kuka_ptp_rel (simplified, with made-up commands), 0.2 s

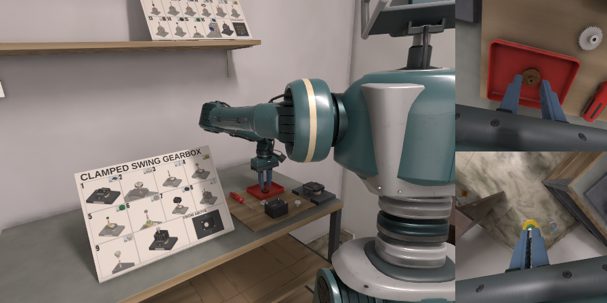R joints 104 30 -120 99 -80 66 -118, 461 -134 133, -1 0 -100, -2 100 0, 5. L joints 86 45 -110 86 -92 66 -104, 501 266 47, 1 0 -100, -56 83 0, 28. Torso joints 487. Base. Camera -549 346 530, 95 6 -30, 5 -100 -6

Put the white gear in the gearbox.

R: PTP_REL {A1 0.02, A2 -0.03, A3 0.01, A4 0.04, A5 -0.01, A6 0.02, A7 0.07}
R: GRIP(0.0)
L: PTP_REL {A1 3.56, A2 4.97, A3 0.34, A4 8.35, A5 -0.53, A6 3.07, A7 2.95}
L: GRIP(30.8)
